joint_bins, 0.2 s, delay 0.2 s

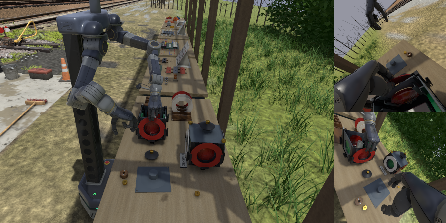R joints 97 49 -39 75 70 -106 -72, 294 -572 301, 0 0 -100, 87 50 0, 58, tips 15 10 124, 24 83 125, 6 83 125, -10 40 66, -21 39 59. L joints -19 73 -107 55 105 -23 -27, 390 -284 194, 1 -14 -99, -1 99 -14, 0, tips 15 -41 123, 24 -52 125, 6 -52 124, -10 -43 56, -22 -42 50. Torso joints 819. Base. Camera 480 -1352 841, 0 87 -48, 100 3 5

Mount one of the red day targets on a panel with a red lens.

128 128 128 128 128 128 128 152 128 128 128 128 128 128 128 128 128 128 128 128 128 128 128 128 128 128 128 128 128 129 12 128 131 128 128 126 128 128 125 128 128 128 128 128 128 128 128 128 128 128
